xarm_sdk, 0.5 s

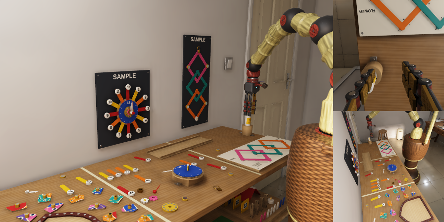R 672 -346 163, 0 0 -100, -11 99 0, 54. Base. Camera -344 1097 527, 77 -60 -21, -62 -79 1
arm.set_servo_cartesian([671.8, -346.4, 163.3, 179.9, -0.1, -173.8])
arm.set_gripper_position(349)
base.move(0.0, 0.0, 0.0)

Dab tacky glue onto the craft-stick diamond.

arm.set_servo_cartesian([720.5, -399.8, 163.2, 180.4, 0.2, -174.3])
base.move(0.2, 0.1, 0.0)
